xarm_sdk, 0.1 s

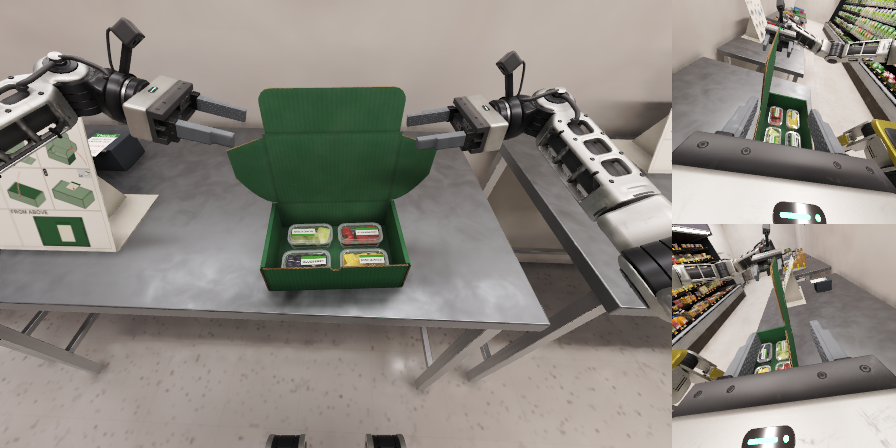R 545 -145 249, -2 99 -14, 100 2 0, 70. L 504 161 280, 1 -96 -28, -100 -1 2, 70. Base. Head 0 48. Camera 119 0 480, 67 0 -74, 0 -100 0
right.set_servo_cartesian([544.5, -144.7, 249.5, -179.2, -81.9, 90.2])
right.set_gripper_position(539)
left.set_servo_cartesian([503.7, 160.6, 280.4, 176.6, -73.7, -85.9])
left.set_gripper_position(539)
base.move(0.0, 0.0, 0.0)
head.move(-0.1, 48.1)

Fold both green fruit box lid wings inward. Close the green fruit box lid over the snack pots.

left.set_servo_cartesian([528.5, 153.2, 259.4, 177.8, -79.9, -86.6])
